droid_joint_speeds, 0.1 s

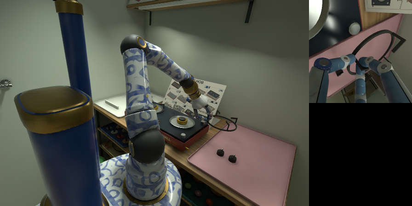R joints -72 35 -69 115 3 29 56, 546 22 138, 43 -41 -80, 57 -57 60, 3, tips 0 -19 145, 4 2 146, -5 2 146. Torso joints 478. Base. Camera -220 -291 527, 67 64 -38, 70 -71 4

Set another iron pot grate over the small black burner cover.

[-0.80, 0.08, -0.30, 0.11, -0.02, 0.30, 0.44, 0.97, 0.000, 0.000, 0.000, 0.000, 0.000, 0.000, 0.000, 0.000, 0.000, 0.000, 0.000, 0.000, 0.00]
